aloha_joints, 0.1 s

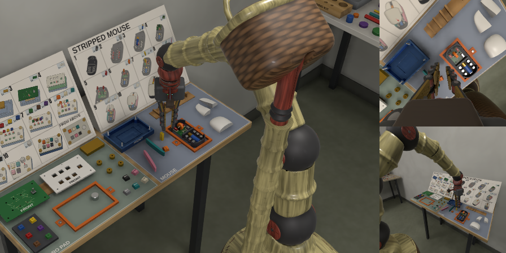R joints 0 11 25 92 -4 48 33, 613 -16 75, 7 -6 -100, -50 -87 2, 18. Torso joints 46. Base. Camera -541 790 1327, 59 -46 -67, -57 -82 6
[0.001, 0.189, 0.438, 1.603, -0.078, 0.838, 0.570, 0.13, 0.046, 0.000, 0.000, 0.000]

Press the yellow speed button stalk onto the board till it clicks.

[-0.001, 0.214, 0.429, 1.585, -0.018, 0.873, 0.174, 0.13, 0.046, 0.000, 0.000, 0.000]
